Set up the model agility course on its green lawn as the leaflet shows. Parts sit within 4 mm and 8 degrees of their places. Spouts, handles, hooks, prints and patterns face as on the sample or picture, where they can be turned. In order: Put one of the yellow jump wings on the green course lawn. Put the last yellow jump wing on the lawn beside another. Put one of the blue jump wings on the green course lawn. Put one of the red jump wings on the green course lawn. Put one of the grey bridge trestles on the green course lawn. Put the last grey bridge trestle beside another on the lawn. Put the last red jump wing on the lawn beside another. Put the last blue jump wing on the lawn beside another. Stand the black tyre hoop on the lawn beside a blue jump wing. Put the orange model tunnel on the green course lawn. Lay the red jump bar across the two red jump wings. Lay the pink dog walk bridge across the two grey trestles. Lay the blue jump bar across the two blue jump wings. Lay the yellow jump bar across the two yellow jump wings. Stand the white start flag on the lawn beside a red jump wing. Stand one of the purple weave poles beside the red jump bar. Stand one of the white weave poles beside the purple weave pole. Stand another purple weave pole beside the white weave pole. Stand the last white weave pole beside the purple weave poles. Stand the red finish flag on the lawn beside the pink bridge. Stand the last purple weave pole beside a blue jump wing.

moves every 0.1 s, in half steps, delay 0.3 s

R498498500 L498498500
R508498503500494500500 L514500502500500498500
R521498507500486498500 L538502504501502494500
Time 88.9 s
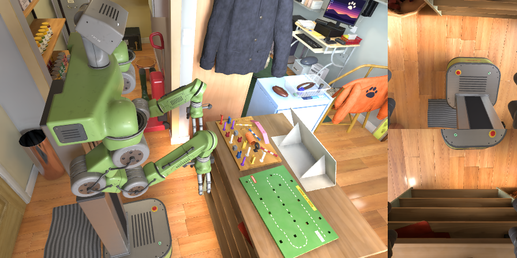C545 R520723396500600500475500597126t518426647i518574647m482574647r482426647e454689367 L515723482500600500525500403126t518574647i518426647m482426647r482574647e444687466

R540496515500478498500 L562504520504500490500
R556494519500470500500 L575506540504496488500e556514517
R566490521500466500500e565494527 L556504568504488486500e537502520
R565486523500464500500e567494527 L516500592504480488500
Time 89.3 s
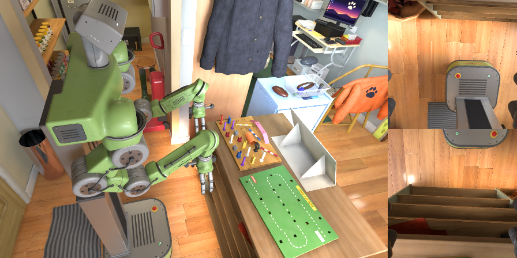C545 R523723397501600500468500595126t518426647i518574647m482574647r482426647e456689368 L520724483502600501525500403126t518574647i518426647m482426647r482574647e447688467

R560482520500462500500 L477496604504472490500
R554478517500462500500 L459494605503470492500
R554478515498464498500 L453494604503470494500
R556480515498464498500 L453496602505470495500
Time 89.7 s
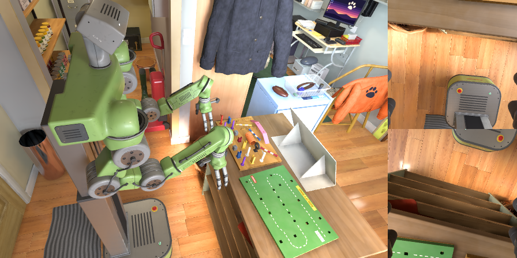C545 R537721402499600500446500584126t518426647i518574647m482574647r482426647e469687373 L529725498509600504535500406126t518574647i518426647m482426647r482574647e455690471

R557480513498464500500 L453496602505470495500
R555478511500464500500 L454496600505472497500
R553476509500464500500 L450492597505472497500
R550476506498464500500 L442488594507472495500
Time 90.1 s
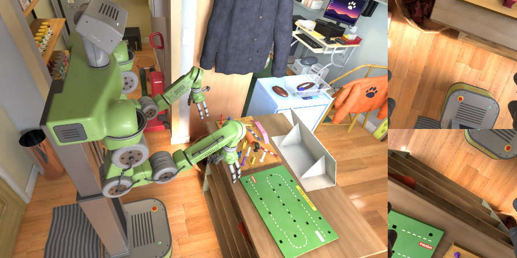C545 R549717405499600499425500566126t518426647i518574647m482574647r482426647e481681378 L519724520513599508554500416126t518574647i518426647m482426647r482574647e452691476

R548474504496462499500 L437484591507472493500
R546470501496464499500 L431482586509474493500
R547470497496464499500 L428480582509474495500
R547470495494464501500 L425478577509474495500
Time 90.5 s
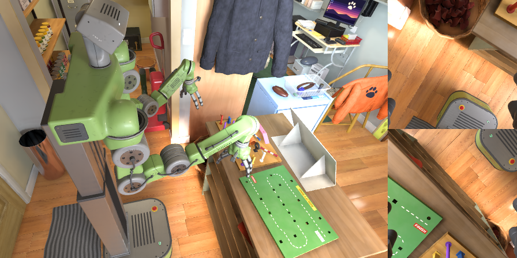C545 R561713407498600497410500544126t518426647i518574647m482574647r482426647e492674382 L509722541514598513570500429126t518574647i518426647m482426647r482574647e450692482

R550468494494464501500 L423476575509474495500
R550466492492464499500 L420474570509474495500
R548464490492464497500 L415472563509474495500
R547462487492466499500e539472512 L408468556511474498500
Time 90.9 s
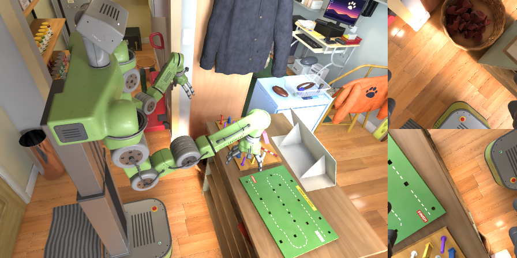C545 R571707407498600492402499519126t518426647i518574647m482574647r482426647e501666385 L493718559515597521582500443126t518574647i518426647m482426647r482574647e447692487

R549460486490466498500e542478513 L403466547511474498500
R551460484488466496500e541478513 L401464537511474498500
R553456482488464496500e537476512 L399462524511476498500
R553454482489466494500e535476510 L396462516508476499500
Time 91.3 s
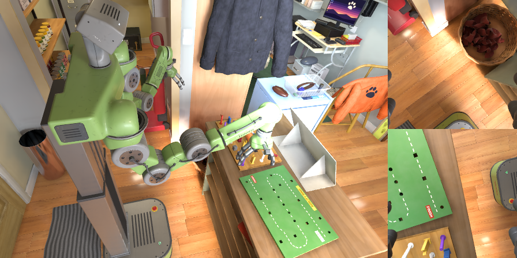C545 R582699405500599486400500493126t518426647i518574647m482574647r482426647e510658388 L475712572513594530592500460126t518574647i518426647m482426647r482574647e443691491

R554454480489466494500e535478510 L397462510508476499500
R556452481487466494500e533476509 L395460510510476500500
R558450481485468492500 L397458512510476500500
R559446483485468490500 L399456512508476501500
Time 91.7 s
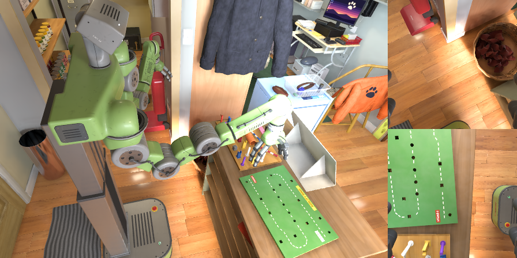C545 R594690402507597479405500468126t518426647i518574647m482574647r482426647e518652390 L454705578509592538597500477126t518574647i518426647m482426647r482574647e437690491

R559446485486468488500 L400454514508476501500
R563442486486468488500 L400454514508476501500
R563440488486468486500 L411460512508478501500
R565436488486468484500 L430466509506484501500
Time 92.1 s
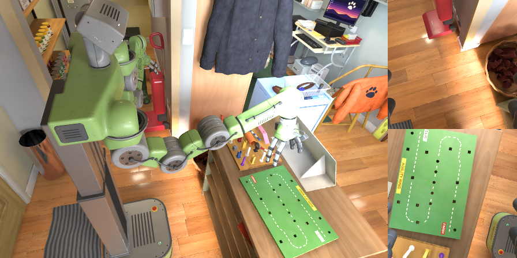C545 R607680398518594472416500446126t518426647i518574647m482574647r482426647e525646392 L433696581503589545600500494126t518574647i518426647m482426647r482574647e431688492

R566438490486470484500 L457478505504490501500
R566436490486470484500
R558444493488472484500 L496498497
R546456493492478487500
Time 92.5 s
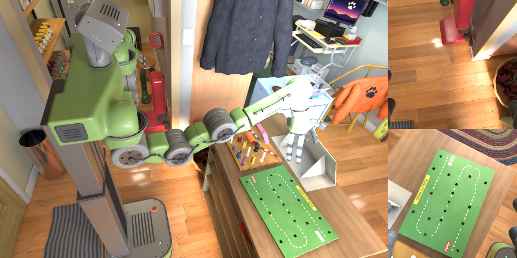C545 R621667396533589468430500429126t518426647i518574647m482574647r482426647e530638393 L416688584497587549600500507126t518574647i518426647m482426647r482574647e427685495

R527474494495488491500
R511488496
hold
hold
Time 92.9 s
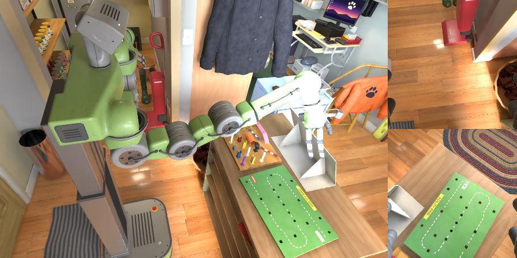C545 R633657395546583468444499417126t518426647i518574647m482574647r482426647e533630393 L415688584496587549600500508126t518574647i518426647m482426647r482574647e426684496

R496500497
hold
hold
R493498493 L497496495
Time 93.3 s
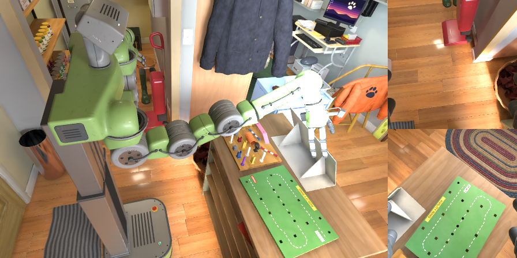C545 R634656395547582468444500417126t518426647i518574647m482574647r482426647e534629393 L415688584496587549600500508126t518574647i518426647m482426647r482574647e426684496

hold
hold
hold
hold
B502500501
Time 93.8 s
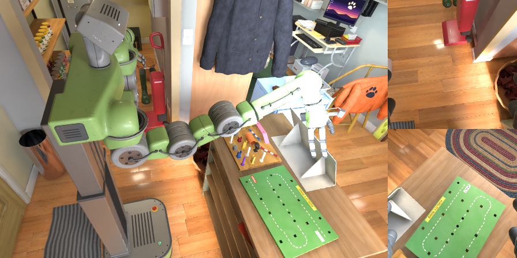C545 R633656395547582468444500417126t518426647i518574647m482574647r482426647e534629393 L415688584496587549600500508126t518574647i518426647m482426647r482574647e426684496

B508501504
B517502510
B527503515
B535504519
R510506504 B542506522
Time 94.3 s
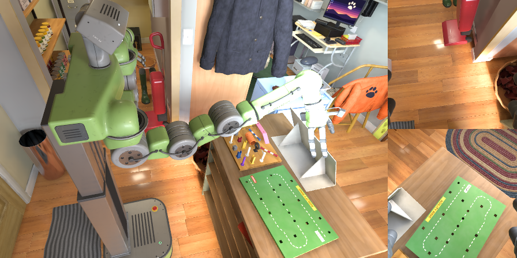C545 R634655396548582468445500417126t518426647i518574647m482574647r482426647e535629393 L415688584496587549600500509126t518574647i518426647m482426647r482574647e427684496

L506500501 B547507526
B551507528
B552507529
B552507529
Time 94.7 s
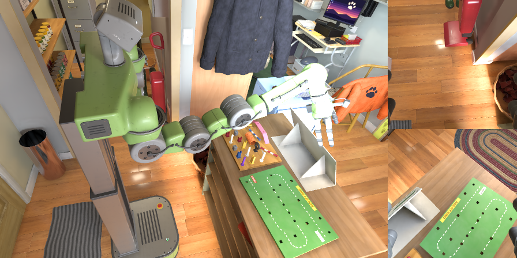C545 R647656412549582471449500414126t518426647i518574647m482574647r482426647e548629405 L418687588493587549599500514126t518574647i518426647m482426647r482574647e435684502

B550507528
B548506526
B543505523
B536504520
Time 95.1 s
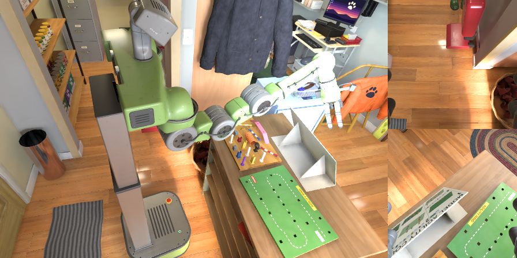C545 R667656440551582475456500410126t518426647i518574647m482574647r482426647e568629424 L424688596489587548598500522126t518574647i518426647m482426647r482574647e447684511

B529504516
B520503511
R489494490500498498500 B511501506
hold
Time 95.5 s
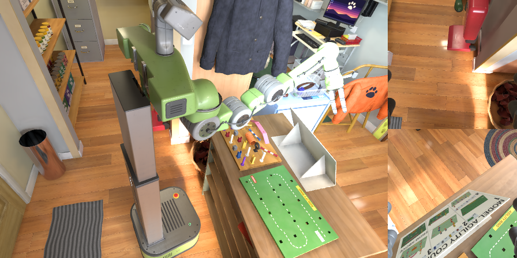C545 R682656464553582479463500407126t518426647i518574647m482574647r482426647e584629441 L429688603485587547596501529126t518574647i518426647m482426647r482574647e457684519

hold
hold
hold
hold
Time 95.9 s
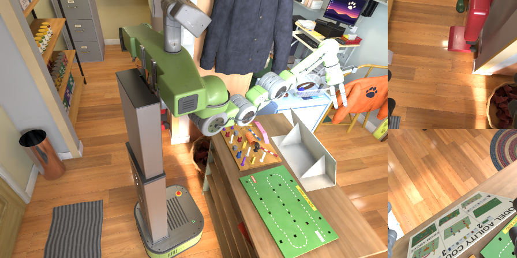C545 R686656472554582480466500406126t518426647i518574647m482574647r482426647e589631446 L429688605484587547595500531126t518574647i518426647m482426647r482574647e460684522

hold
hold
hold
hold
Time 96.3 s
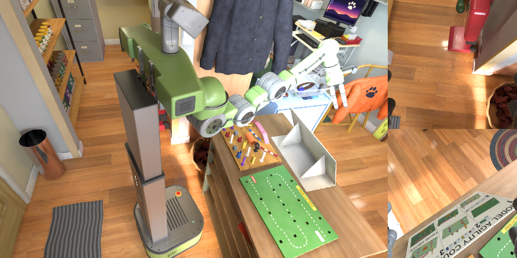C545 R685656471554582480465500406126t518426647i518574647m482574647r482426647e589630446 L429688605485587547595500531126t518574647i518426647m482426647r482574647e460684522

hold
hold
R498510498e502508500 L500510498e502510500
R498526498e502524500 L500526498e502526500
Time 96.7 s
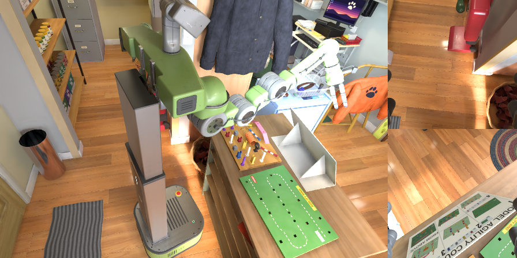C545 R685656471554582480466500406126t518426647i518574647m482574647r482426647e589630446 L429688605484587547595500531126t518574647i518426647m482426647r482574647e460684522

R498540498e500540500 L500538498e502540500
R499540496e500540500 L498538498e500542502
R499532496e500532500 L498532498e500536502
R497516495 L499516496
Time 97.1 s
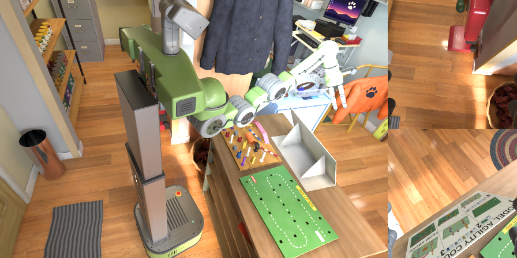C545 R685658471554582480465500406126t518426647i518574647m482574647r482426647e589633446 L429690605485587547595500531126t518574647i518426647m482426647r482574647e460687522

L499502496
hold
hold
hold
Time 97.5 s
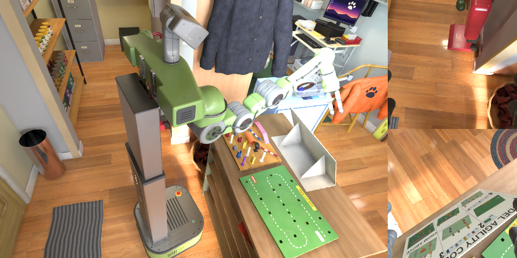C545 R685665471554582480465500406126t518426647i518574647m482574647r482426647e589640446 L429697605484587547595500531126t518574647i518426647m482426647r482574647e460694522

R483510505500496500500
R465522517502492502500
R443536529501488504500
R429540537501486506500
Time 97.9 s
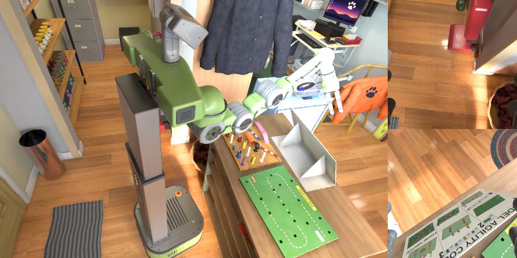C545 R685665471554582480465500406126t518426647i518574647m482574647r482426647e589640446 L429697605484587547595500531126t518574647i518426647m482426647r482574647e460694522

R421546540501486506500
R419546538501484506500
R419550536501484506500
R420550534501484508500
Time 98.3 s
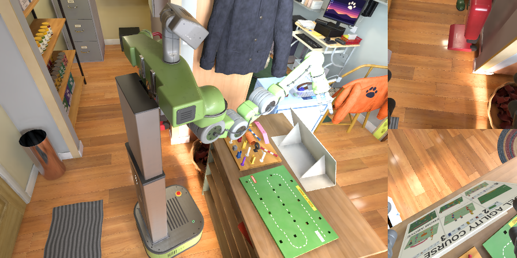C545 R675672478553583485473500404126t518426647i518574647m482574647r482426647e583651447 L429697605484587547595500531126t518574647i518426647m482426647r482574647e460694522

R418550531501484508500
R417550527501484508500
R415550525501484508500
R413550523501482508500
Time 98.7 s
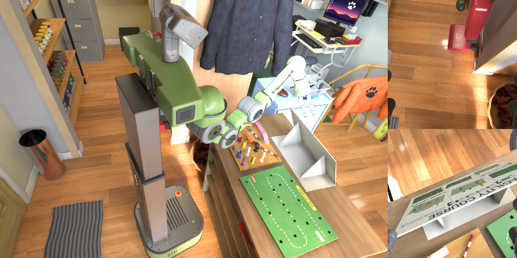C545 R658682486551585492484500401126t518426647i518574647m482574647r482426647e572664448 L429697605484587547595500531126t518574647i518426647m482426647r482574647e460694522

R414552521499482508500
R414552517499482508500
R415552513499484508500
R418550509501484508500
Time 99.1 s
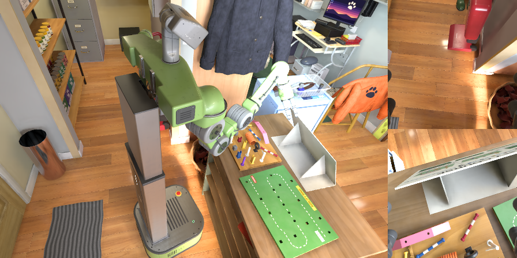C545 R640692492548588499497500400126t518426647i518574647m482574647r482426647e562675446 L429697605484587547595500531126t518574647i518426647m482426647r482574647e460694522

R432540507501486506500
R451528504499490504500
R476514500
R492506499500498502500
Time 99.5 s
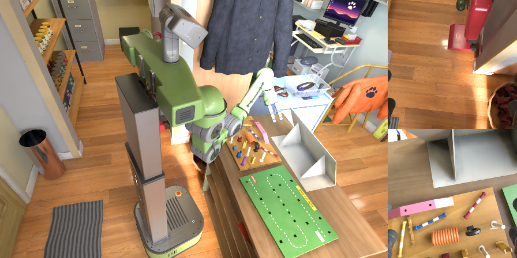C545 R623703495544590504509500400126t518426647i518574647m482574647r482426647e551684441 L429697605484587547595500531126t518574647i518426647m482426647r482574647e460694522

hold
hold
hold
hold
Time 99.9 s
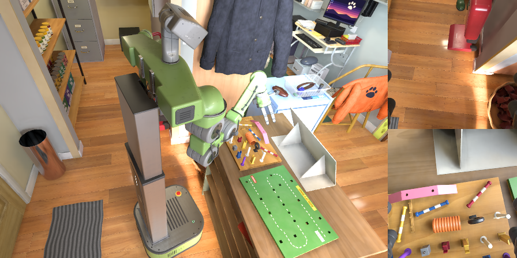C545 R616707496542590506514500401126t518426647i518574647m482574647r482426647e547687440 L429697605484587547595500531126t518574647i518426647m482426647r482574647e461694522

hold
R498498498
R500498498
R500498498
